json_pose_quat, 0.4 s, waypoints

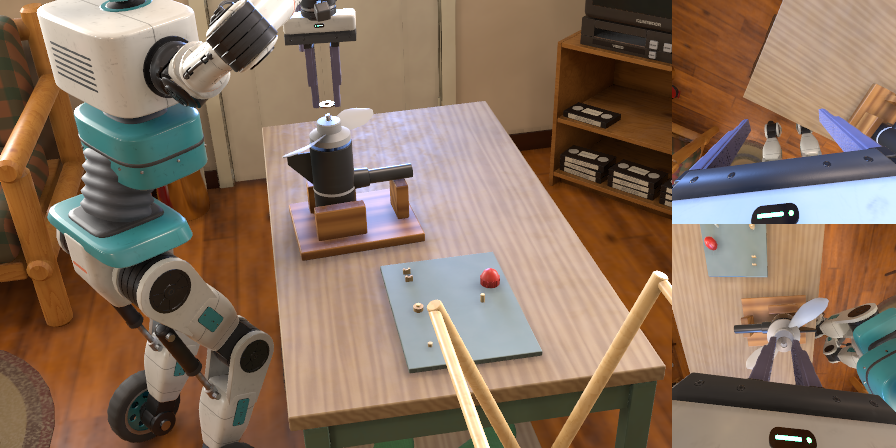R 250 -371 291, -1 -1 -100, -72 69 0, 29. L 441 -11 280, 0 0 -100, 0 -100 0, 128. Base. Camera -701 -1515 924, 54 66 -52, 74 -67 -8
{"right": {"position": [0.250, -0.371, 0.291], "rotation": [0.005, 0.392, -0.920, 0.002], "gripper": 0.029}, "left": {"position": [0.441, -0.011, 0.280], "rotation": [0.000, 1.000, 0.001, 0.000], "gripper": 0.128}, "base": [0.000, 0.000, 0.000]}

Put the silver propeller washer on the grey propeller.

{"right": {"position": [0.251, -0.368, 0.280], "rotation": [0.000, 0.394, -0.919, -0.001], "gripper": 0.023}}
